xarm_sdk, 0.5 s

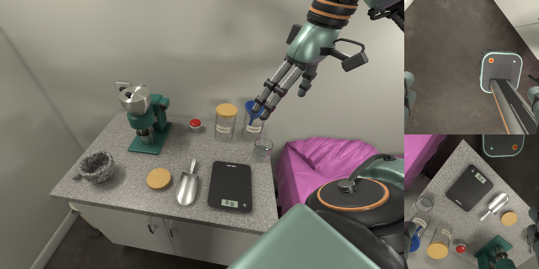R 290 -387 1331, 11 5 -99, 0 100 5, 126, tips 0 -75 146, 12 74 147, -12 74 147. L 314 325 1191, 0 0 -100, 0 -100 0, 126, tips 0 75 145, 12 -74 147, -12 -74 147. Camera 120 -49 1543, 59 -42 -68, -58 -81 0
right.set_servo_cartesian([290.2, -386.8, 1331.3, 177.2, 6.4, 179.9])
right.set_gripper_position(850)
right.move_thumb(0.0, -74.9, 145.6)
right.move_index(11.5, 73.6, 146.7)
right.move_middle(-11.5, 73.6, 146.7)
left.set_servo_cartesian([314.3, 325.2, 1191.5, 180.0, 0.2, 0.0])
left.set_gripper_position(850)
left.move_thumb(0.0, 75.1, 145.4)
left.move_index(11.5, -74.1, 146.5)
left.move_middle(-11.5, -74.1, 146.5)

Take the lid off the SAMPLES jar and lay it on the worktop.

right.set_servo_cartesian([385.0, -449.3, 1366.4, 170.8, 22.8, 176.5])
left.set_servo_cartesian([313.5, 325.7, 1191.6, 180.0, 0.1, 0.0])
